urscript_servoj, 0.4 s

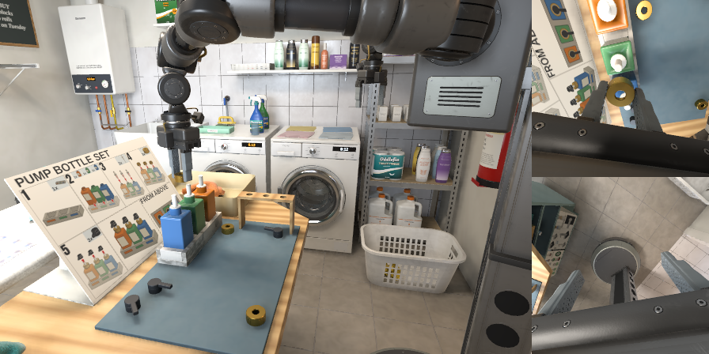R joints 134 54 -128 139 -71 16 -166, 370 -349 332, 0 0 -100, -42 -91 0, 110. L joints 99 36 -116 73 -73 12 33, 601 384 210, -1 2 -100, -100 7 1, 36. Torso joints 878. Base. Camera -2 883 453, 54 -78 -32, -82 -57 -1
servoj([2.3391, 0.9369, -2.2376, 2.4179, -1.2451, 0.2753, -2.8990]) # right
rq_move(0) # right
servoj([1.7225, 0.6359, -2.0264, 1.2760, -1.2706, 0.2104, 0.5723]) # left
rq_move(171) # left
set_torso([0.878])
set_base([0.000, 0.000, 0.0000])

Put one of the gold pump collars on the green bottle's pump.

servoj([2.3458, 0.9345, -2.2346, 2.4191, -1.2472, 0.2845, -2.8956]) # right
servoj([1.7000, 0.5725, -2.0319, 1.2309, -1.2557, 0.2267, 0.9896]) # left
rq_move(201) # left
set_torso([0.875])
set_base([0.000, 0.000, -0.0001])
